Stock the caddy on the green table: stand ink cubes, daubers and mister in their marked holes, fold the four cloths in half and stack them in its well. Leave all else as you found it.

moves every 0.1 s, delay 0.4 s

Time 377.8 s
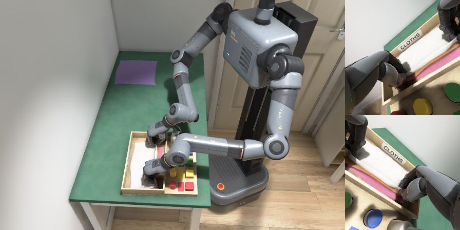C546 R487753445501600500400501503000t517545621i525560624m506561625r487556621e518696535 L486752401499600500600501498000t517454621i524442625m506444624r487447621e601699399

R500498500t500491501i500503500 L500498500t500502500
R500498500t500494501i500505500m500504500r500505500 L500497500t500503500i500496500m500496500r500496500
R500497500 L500497500
R500494500t500498500i500503500m500503500r500504500 L500494500t500503500i500497500m500497500r500497500
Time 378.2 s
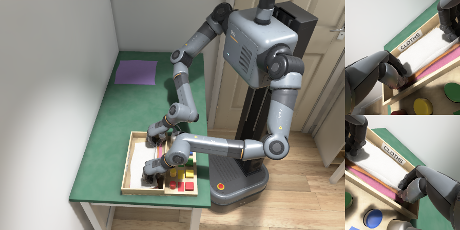C546 R487752445501600500400501503004t517538623i524558624m506558624r486558621e518696535 L486751401499600500600501498009t517467624i525441625m506441625r486441621e601699399

R500488501i500502500 L500488500
R500485501t500497500i500503500m500503500r500503500 L500484500t500503500i500497500m500497500r500497500
R499484500i500502500 L499484501t500502500m500498500r500498500
R498484499t500496500i500503500m500503500r500503500 L498484502t500503500i500496500m500497500r500497500
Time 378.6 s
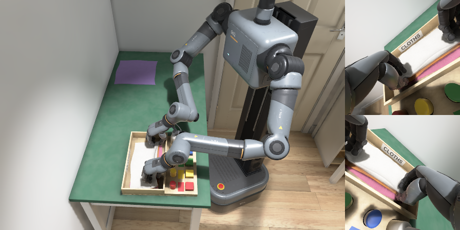C546 R487751445501600500400501503016t517530624i525563625m506563624r486563621e518696535 L486750401499600500600501498016t517470624i525437625m506437625r486437621e601699399

R498485498e495493498 L497485502
R498487498t500497500i500503500m500503500r500503500 L497486502t500503500i500497500m500497500r500497500
R498489498 L498489502
R499491499t500498500i500502500m500502500 L499491502t500502500i500498500m500498500r500498500
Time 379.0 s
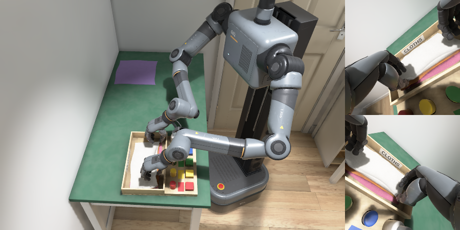C546 R487745445501600500400501503022t517528624i525566625m506566624r486567621e517695536 L486744401499600500600501498022t517472624i525434624m506434625r486434621e601698397

R499493499 L499493501i500499500
R499496499
hold
L500500500
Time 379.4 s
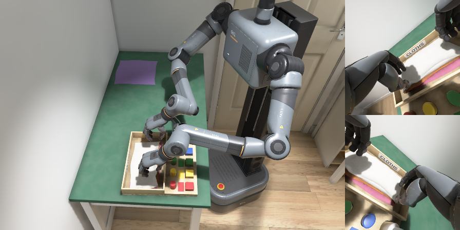C546 R486739444501600500400501503028t517525624i526569625m506569624r485570621e515693535 L485738402499600500600501498028t517475624i526431625m506431625r485431621e600696396

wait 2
B500500497
B500500490
B500500478
L499500502 B500500465
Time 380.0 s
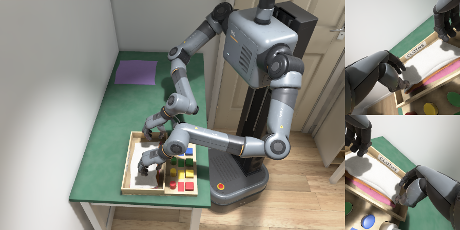C546 R486738444501600500400501503030t517523624i526570625m506570625r485570621e515692534 L484737402499600500600501498029t516476624i526430625m506430625r485430621e599696396

R499500502 L498499503500501500500 B500500453
R499500503 B500500445
B500500438
R500500501500501500500 B500500432
